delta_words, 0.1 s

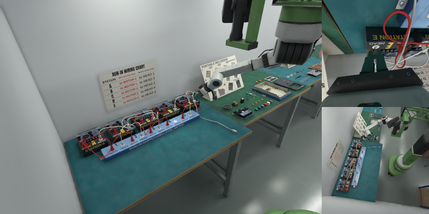R 236 712 1248, -48 77 42, -66 0 -75, 12. Base. Camera 812, -3 53 85, 100 5 0

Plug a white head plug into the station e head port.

R left 8 down 1 away 3 tipaway 0 close 12 B500500500
